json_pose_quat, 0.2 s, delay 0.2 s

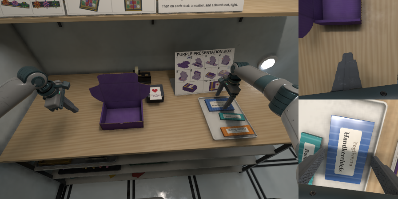R 710 -526 853, 0 0 -100, 100 1 0, 106. L 596 344 985, 15 -16 -98, -98 -14 -13, 0. Base. Camera 134 -6 1576, 65 -5 -76, -7 -100 0
{"right": {"position": [0.710, -0.526, 0.853], "rotation": [0.001, 0.703, 0.712, -0.001], "gripper": 0.106}, "left": {"position": [0.596, 0.344, 0.985], "rotation": [0.007, 0.746, -0.656, 0.110], "gripper": 0.000}, "base": [0.000, 0.000, 0.000]}

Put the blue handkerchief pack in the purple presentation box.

{"right": {"position": [0.707, -0.527, 0.820], "rotation": [0.001, 0.711, 0.703, -0.001]}, "left": {"position": [0.596, 0.343, 0.985]}}
